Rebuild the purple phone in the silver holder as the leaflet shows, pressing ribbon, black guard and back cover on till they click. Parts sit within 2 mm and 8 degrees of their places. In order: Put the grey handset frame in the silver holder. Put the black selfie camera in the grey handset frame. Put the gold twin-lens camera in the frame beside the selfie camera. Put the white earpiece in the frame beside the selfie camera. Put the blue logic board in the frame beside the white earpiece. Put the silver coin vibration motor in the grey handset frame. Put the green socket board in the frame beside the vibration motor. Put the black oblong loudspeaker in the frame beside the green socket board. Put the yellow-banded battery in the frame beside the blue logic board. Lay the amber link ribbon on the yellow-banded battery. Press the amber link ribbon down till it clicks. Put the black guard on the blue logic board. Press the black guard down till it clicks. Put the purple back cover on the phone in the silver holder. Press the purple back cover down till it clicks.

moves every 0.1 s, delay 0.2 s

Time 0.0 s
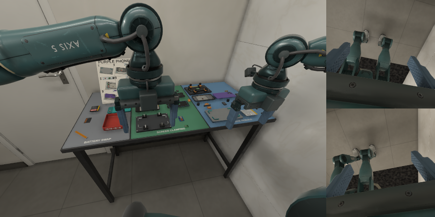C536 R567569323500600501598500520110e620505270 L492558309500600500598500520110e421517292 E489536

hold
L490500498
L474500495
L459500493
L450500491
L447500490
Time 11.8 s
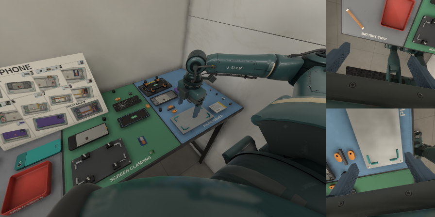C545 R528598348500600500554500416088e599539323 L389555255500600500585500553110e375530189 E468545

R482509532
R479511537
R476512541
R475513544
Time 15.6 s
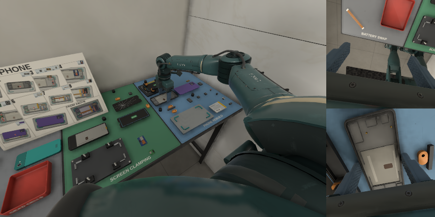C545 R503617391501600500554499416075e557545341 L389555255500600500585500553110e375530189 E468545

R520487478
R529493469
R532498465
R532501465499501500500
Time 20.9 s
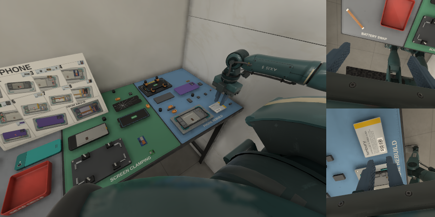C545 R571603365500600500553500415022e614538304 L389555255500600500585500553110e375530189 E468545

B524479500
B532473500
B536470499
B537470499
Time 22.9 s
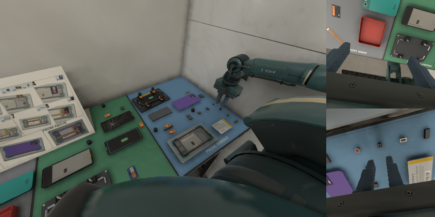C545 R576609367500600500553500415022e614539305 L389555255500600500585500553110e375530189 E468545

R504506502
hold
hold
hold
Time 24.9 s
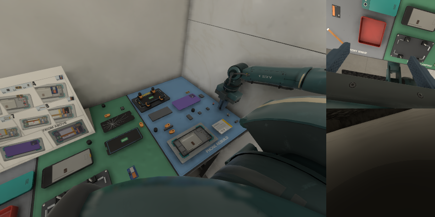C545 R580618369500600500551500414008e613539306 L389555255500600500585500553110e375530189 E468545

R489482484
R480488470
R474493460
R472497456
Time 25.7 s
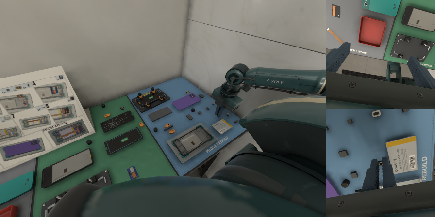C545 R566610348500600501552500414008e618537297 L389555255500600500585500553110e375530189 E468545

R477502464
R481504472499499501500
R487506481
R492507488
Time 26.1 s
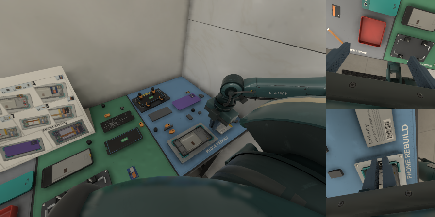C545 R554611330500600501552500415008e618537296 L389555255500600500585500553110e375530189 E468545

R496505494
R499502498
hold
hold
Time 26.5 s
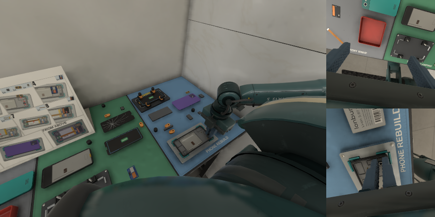C545 R551613325500600500553500415008e618537298 L389555255500600500585500553110e375530189 E468545

R500502500
R500505501
hold
hold
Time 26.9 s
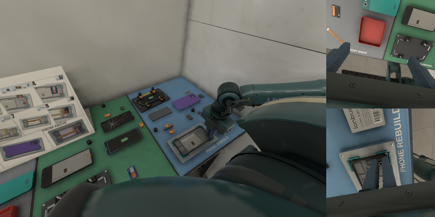C545 R551614325500600500553500415008e618537297 L389555255500600500585500553110e375530189 E468545

R500500500
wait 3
R500499500
hold
R500501500
hold
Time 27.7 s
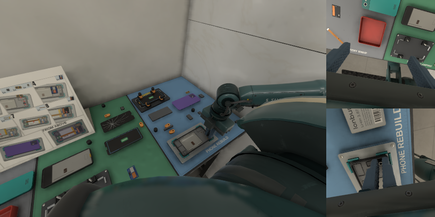C545 R551614325500600500553500415008e618537298 L389555255500600500585500553110e375530189 E468545

hold
hold
R500499500
hold
hold
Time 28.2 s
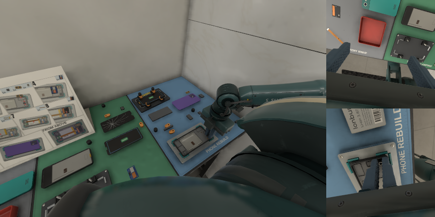C545 R551615325500600500553500415008e618537298 L389555255500600500585500553110e375530189 E468545

hold
hold
R499500499
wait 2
R500501500
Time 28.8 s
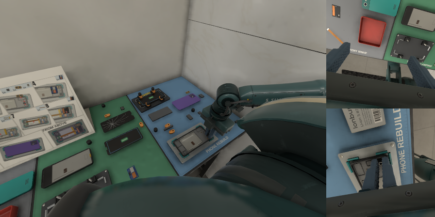C545 R551614325500600500553500415008e618537298 L389555255500600500585500553110e375530189 E468545

hold
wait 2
R501499500
R501499501
R500500501500501500500
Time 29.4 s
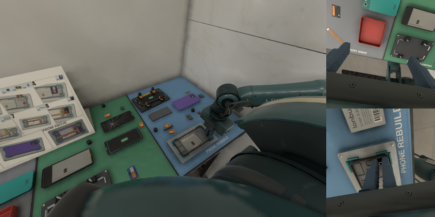C545 R551615325500600500553500415008e617537298 L389555255500600500585500553110e375530189 E468545

hold
hold
hold
R500500500500500500508
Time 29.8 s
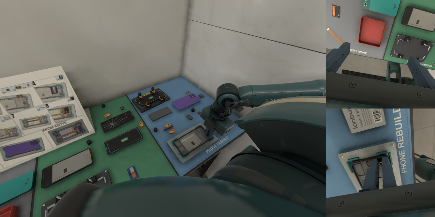C545 R551615325500600500552500415008e617537298 L389555255500600500585500553110e375530189 E468545

hold
hold
hold
hold
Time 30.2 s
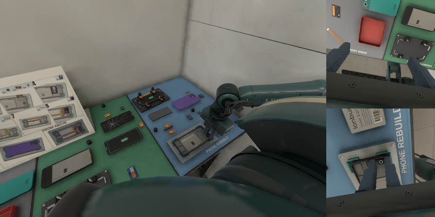C545 R551615325500600500552500415016e617537298 L389555255500600500585500553110e375530189 E468545

hold
R500493503
R499487510500500500510
R497489523
R494494537
R493498550500499499500
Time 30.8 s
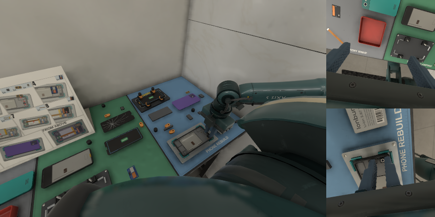C544 R551611328500600500552500415023e617537300 L389555255500600500585500553110e375530189 E468545

R492500557
R491501561
R491500561
R491500562e471503533
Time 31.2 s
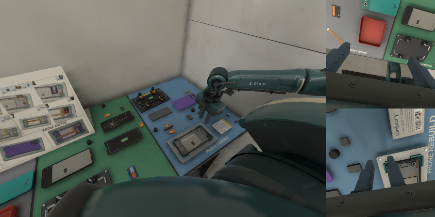C545 R548610346500600499553499415026e611539309 L389555255500600500585500553110e375530189 E468545

R491500563e467501532
R491499562
R492500560
R493501556
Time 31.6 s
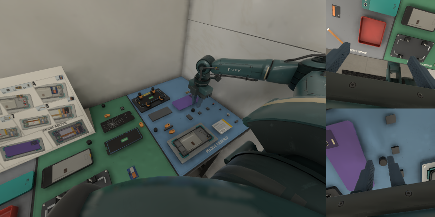C545 R544611373500600499553499415026e598542323 L389555255500600500585500553110e375530189 E468545

R494501549
R495503540
R496506531
R498509521
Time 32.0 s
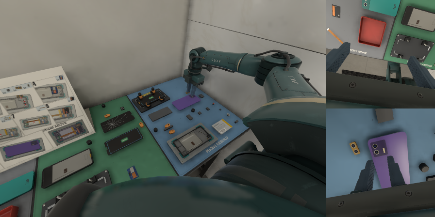C545 R541611396500600499553499415026e581544334 L389555255500600500585500553110e375530189 E468545

R499509512
R500506505501500499500
hold
hold
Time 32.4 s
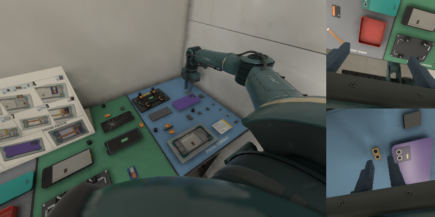C545 R539614405500600499553499415026e570546338 L389555255500600500585500553110e375530189 E468545

hold
R502506504500496500500
R504511507500493500500
R503513505500494500500
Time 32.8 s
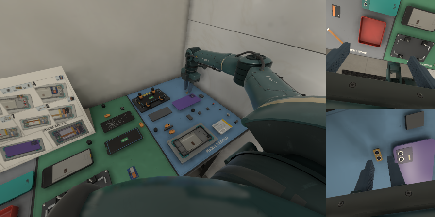C545 R539614406500600500553499415026e570547339 L389555255500600500585500553110e375530189 E468545

R501511502
hold
R500502500
hold
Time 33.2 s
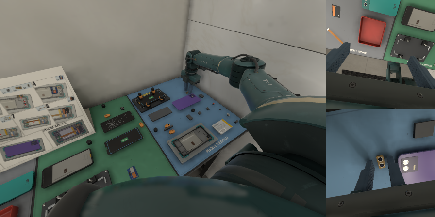C545 R540619407500600499559499419026e567549339 L389555255500600500585500553110e375530189 E468545

R501500500
hold
hold
R500500500500500500483
hold
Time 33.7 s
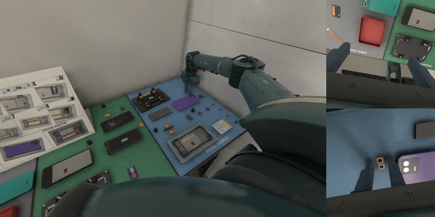C545 R541620407500600500559499419026e567549339 L389555255500600500585500553110e375530189 E468545

hold
hold
hold
hold
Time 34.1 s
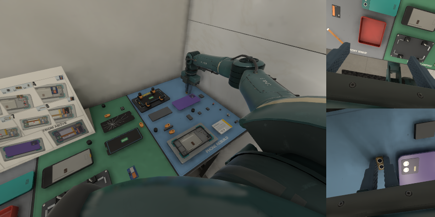C545 R541620407500600500559499419012e567549339 L389555255500600500585500553110e375530189 E468545

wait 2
R500490500
R500481497500501500500
R500478484
R501482470500501500500
R502489456500501500500
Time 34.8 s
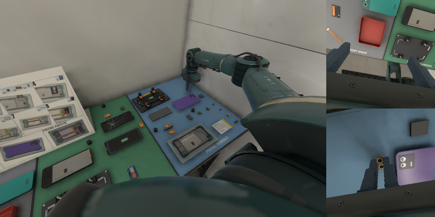C545 R540614405500600500558500419012e572546338 L389555255500600500585500553110e375530189 E468545

R502496448499502501500
R502500444
R502501444499502500500
R501501444
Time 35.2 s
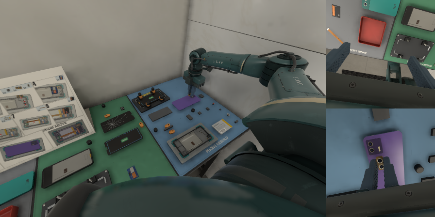C545 R541610388500600501557500418012e586544332 L389555255500600500585500553110e375530189 E468545

R501501445499501500500
R502501444499501500500
R502501445499502500500
R501501447
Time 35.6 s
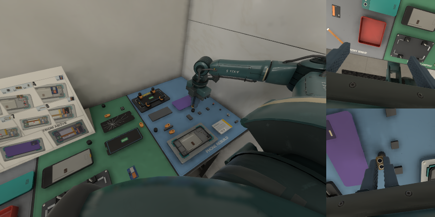C545 R542610364501600501555500417012e600542322 L389555255500600500585500553110e375530189 E468545

R501501451499501501500
R501502458499501501500
R501504466499502500500
R501506476
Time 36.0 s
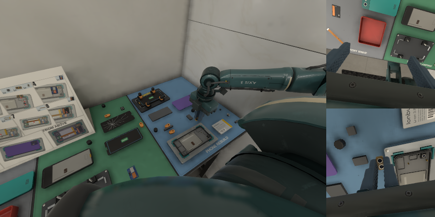C545 R543611343500600501554500416012e608540313 L389555255500600500585500553110e375530189 E468545

R500507485
R500504493
hold
R500500500
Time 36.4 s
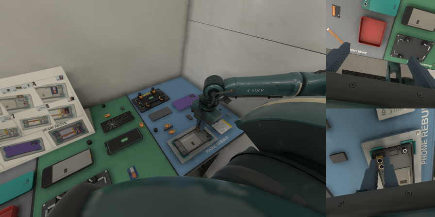C545 R543613334500600500552500415012e611540309 L389555255500600500585500553110e375530189 E468545

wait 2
R500502500
R500504500500501500500
R500505501
R500504500
